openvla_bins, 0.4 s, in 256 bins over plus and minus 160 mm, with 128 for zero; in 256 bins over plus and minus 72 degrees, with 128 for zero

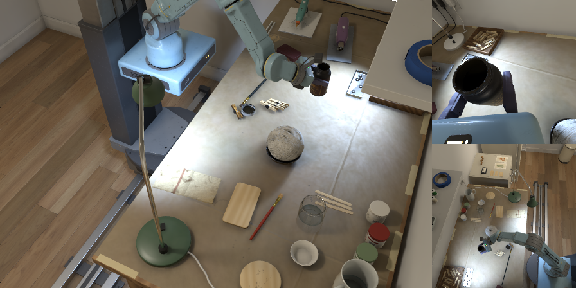R 348 -199 1368, 92 21 33, 6 76 -65, 56. Base. Camera 1100, -2 -65 -76

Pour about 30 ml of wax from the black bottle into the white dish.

118 128 71 128 132 133 177 128 128 128
